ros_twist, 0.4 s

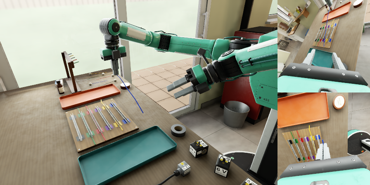R 552 -603 174, 0 1 -100, -99 16 1, 1. L 507 -271 176, 59 -64 -50, -70 -8 -71, 60. Camera 949 102 476, -53 -71 -46, -78 62 -5

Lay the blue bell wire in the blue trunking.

right_twist: {linear: {x: 0.074, y: -0.079, z: -0.051}, angular: {x: 0.00, y: 0.00, z: 0.00}}
right_gripper: {position: 0.000}
left_twist: {linear: {x: -0.028, y: 0.029, z: 0.088}, angular: {x: 0.11, y: -0.03, z: -0.02}}
left_gripper: {position: 0.060}
